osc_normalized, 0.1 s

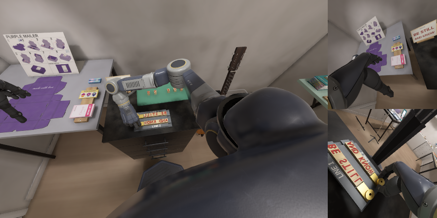R 412 -40 867, 0 0 -100, -100 1 0, 17, tips 15 31 124, 24 63 125, 6 63 126, -10 40 59, -21 40 54. L 511 264 1142, 0 0 -100, -100 0 0, 96, tips 15 12 123, 21 -106 124, 4 -106 125, -13 -107 122, -28 -104 102. Base. Head -31 57. Camera 94 -35 1444, 47 -28 -84, -51 -86 0

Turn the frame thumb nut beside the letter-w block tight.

[0.000, -0.002, -0.002, -0.001, 0.000, -0.329, 0.97, 0.000, 0.006, -0.003, 0.000, 0.000, 0.000, 0.000, 0.000, 0.000, 0.000, 0.000, 0.000, 0.000, 0.000, 0.000, 0.000, 0.000, 0.000, 0.000, 0.000, 0.000, -1.00, 0.000, 0.000, 0.000, 0.000, 0.000, 0.000, 0.000, 0.000, 0.000, 0.000, 0.000, 0.000, 0.000, 0.000, 0.000, 0.000, 0.000, 0.000, 0.000, 0.000]
